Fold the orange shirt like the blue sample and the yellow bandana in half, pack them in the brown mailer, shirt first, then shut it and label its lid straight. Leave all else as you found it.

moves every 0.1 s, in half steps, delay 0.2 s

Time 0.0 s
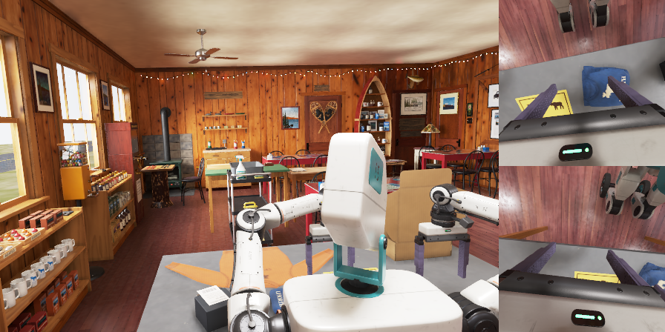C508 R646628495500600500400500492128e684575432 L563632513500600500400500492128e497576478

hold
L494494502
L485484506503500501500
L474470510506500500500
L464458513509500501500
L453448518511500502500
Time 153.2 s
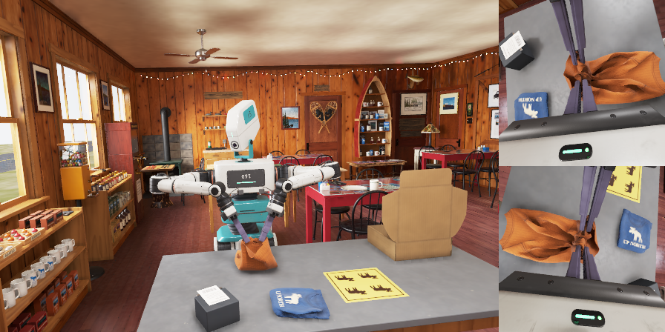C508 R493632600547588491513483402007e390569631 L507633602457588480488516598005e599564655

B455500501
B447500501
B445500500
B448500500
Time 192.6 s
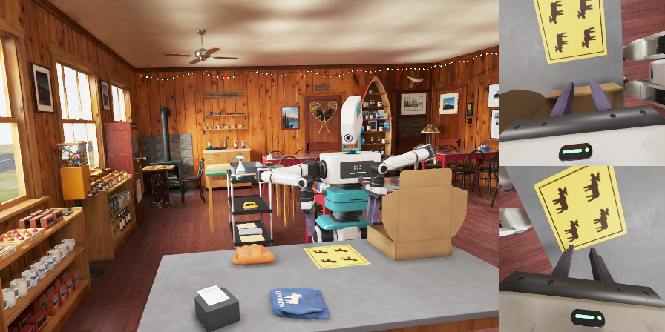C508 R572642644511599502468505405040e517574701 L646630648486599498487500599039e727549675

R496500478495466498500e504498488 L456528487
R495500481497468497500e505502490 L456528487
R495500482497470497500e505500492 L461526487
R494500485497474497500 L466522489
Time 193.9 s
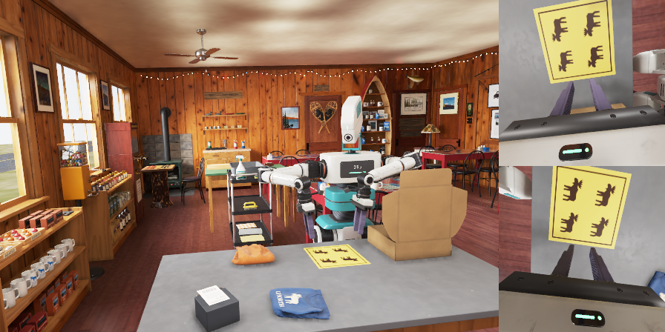C508 R569642636514599502513501401040e519574697 L629641643486599498487500599039e707558670

hold
R501500502
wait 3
R502512499 L497512499
R504526499 L493526498
R506542500 L490542497
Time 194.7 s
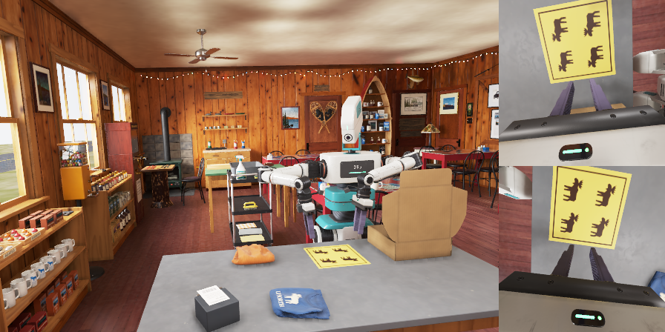C508 R569642636514599502513501401040e519574697 L629641643486599498487500599039e707558670

R509554501 L489554498
R511558500498500501500 L487558499
R508556499 L489558498
R508556499 L491558499
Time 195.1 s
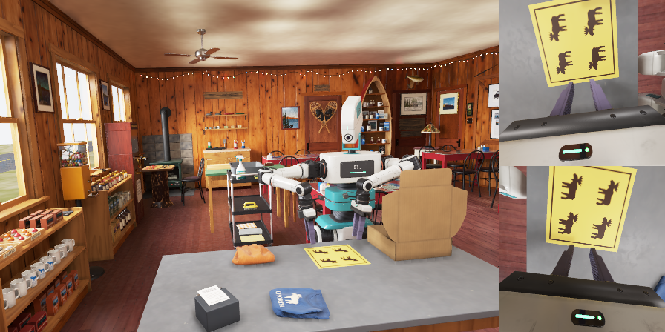C508 R571650636514599503513501401040e519576696 L627650643486599499487500599039e704563669

R504556500 L495558498
R503546501 L496546500
R500532500 L498532501
R500516500 L500516500
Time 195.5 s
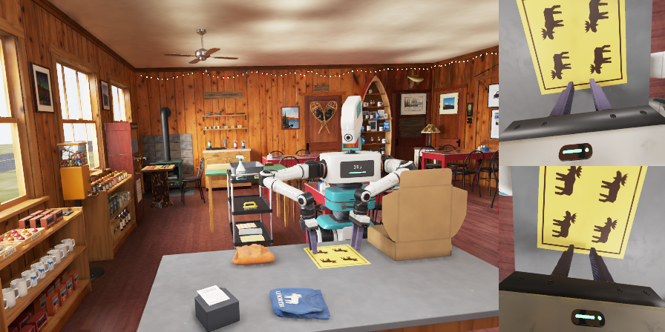C508 R573663636513599502512500401040e521579694 L625663642486599499487500599039e700571669

hold
hold
hold
L500500500
R500502500 L500504500
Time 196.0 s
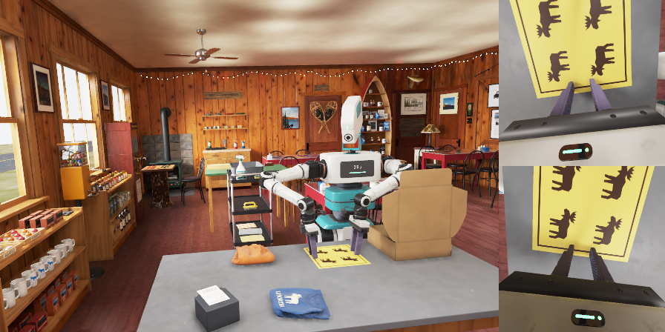C508 R573668636513599502513500401040e521580693 L625667642486599498487500599039e700574669

R500504500 L500506500
L500506500
R500502500 L500506500
R502504499 L500508500
hold
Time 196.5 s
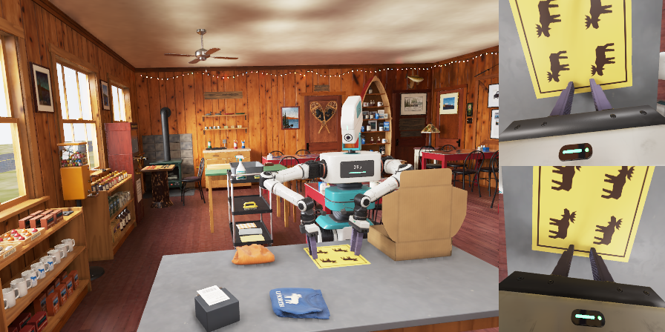C508 R573668636513599502512500401040e521580693 L625668642486599498487500599039e699574669

R500504500 L500506500
hold
R500504500
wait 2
R500504500500500500490 L500506500500500500490
R500504500500500500490 L500506500500500500490
R500506500500500500490 L500506500500500500490
R500504500
R500504500500500500490 L500506500500500500490
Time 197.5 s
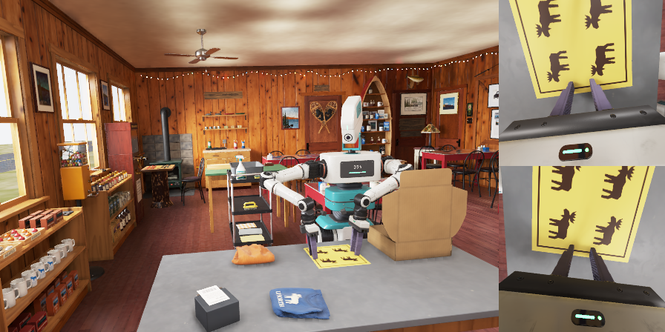C508 R573668636513599502512500401040e521581693 L625668642486599498487500599039e699574669

R500504500499500498490 L500506500500500500490
R500506500501500497490 L500506500500500500490
R500506500502500499490 L500506500500500500490
R500504500500500500490 L502506499500500500494
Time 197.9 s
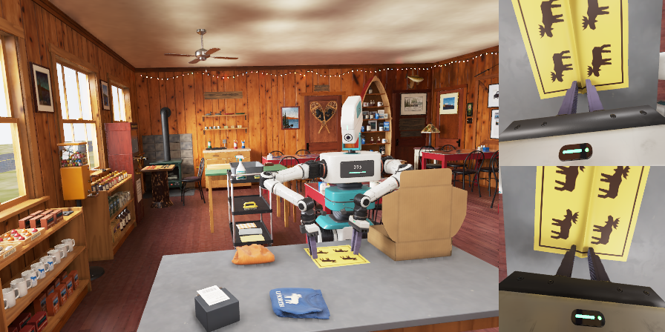C508 R573668636514599501512500401023e521581693 L625668642486599498487500599012e699574669

R500504500500500500490 L502508499500500500495
R500506500500500500490 L502508499500500500495
R500506500500500500494 L502506499
R500504500500500500495
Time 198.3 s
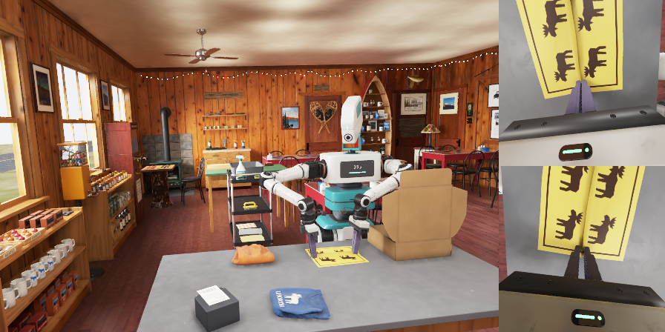C508 R573668636514599502512500401010e521581693 L625668642486599498487500599002e699574669

hold
R498506501
L500508500
hold
hold
L500506500
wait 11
L500508500
hold
hold
L500506500
hold
R498508501
R498506501
hold
L502508499
hold
L500506500
L502506499
hold
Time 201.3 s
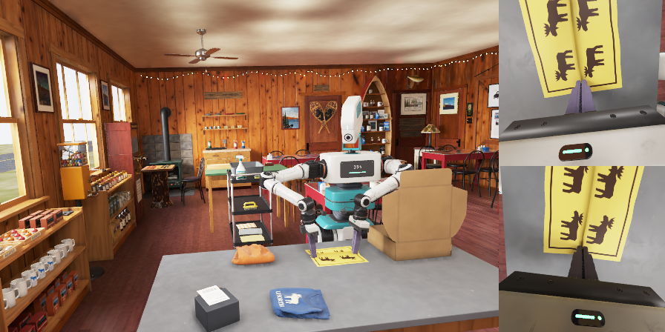C508 R573668636514599501512499401002e521581693 L625668642486599498487500599002e700574669

hold
L502508499
hold
hold
hold
L502506499
R498508501
L500508500
R498506501 L502508499
hold
L500506500
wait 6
R498500501 L500500500
R498492501 L500492500
R500478500 L501480497
R500468500 L502468499499502498500
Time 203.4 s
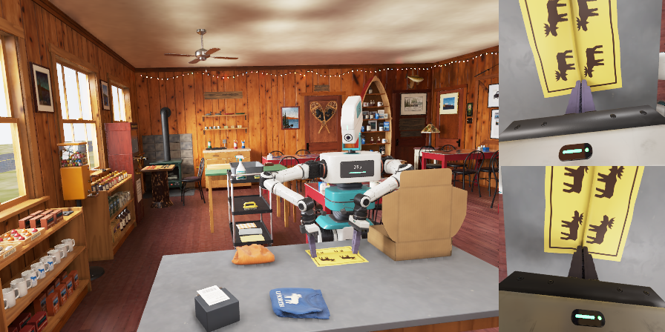C508 R573668636514599502512500401002e521581693 L625668642486599498487500599002e699574669

R500462500498498501500 L502462499497500499500
R501458497497498499500 L500458500497500499500
R502456499497500499500 L500456500
R499456498497500499500 L499456498497500499500
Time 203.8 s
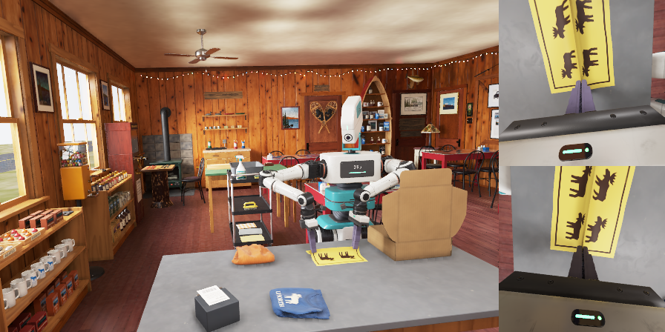C508 R573660636514599500513499401002e520579695 L625661642487599496487502599002e700570669

R500456494496500500500 L502458493495500498500
R501458491493500498500 L501458491491500499500
R501458487489500498500 L501458487489500500500
R502458482487500499500 L501458480487500499500
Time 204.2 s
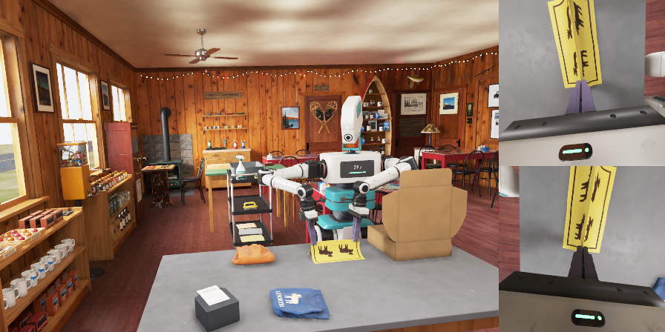C508 R573651635514599497513495401002e519577697 L625651641487599494488505599002e701564669

R503460475482500498500 L503460475483500496500
R506464470480500497500 L504464471480500497500
R504468466477500496500 L504468466475502497500
R506474459473500497500 L506474459473500497500
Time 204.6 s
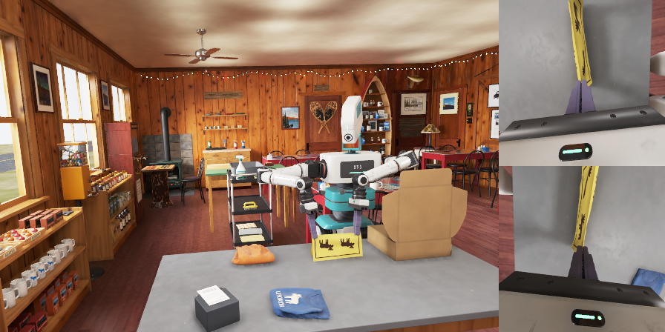C508 R574641630516598485513483402002e517575700 L625642637489598482488517598002e702557670

R506484453471500496500 L506484453471500496500
R506492448471500496500 L506492448471500496500
R506496453473500495500 L504496454473500497500
R505498462477500496500 L505496462476500498500
